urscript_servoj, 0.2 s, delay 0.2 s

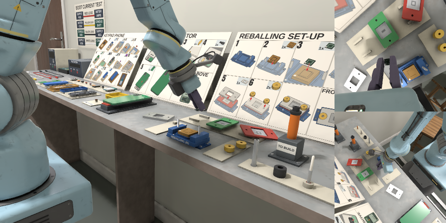R joints 39 18 25 135 -103 14 -80, 476 -142 74, 47 -21 -86, -40 -92 1, 14. Torso joints 414. Camera -29 -548 237, 66 70 -27, 73 -69 2
servoj([0.6791, 0.3127, 0.4421, 2.3517, -1.8060, 0.2376, -1.3905])
rq_move(207)
set_torso([0.414])

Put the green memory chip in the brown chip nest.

servoj([1.0851, 0.3450, 0.7234, 2.4398, -2.3391, 0.1443, -1.1789])
rq_move(255)
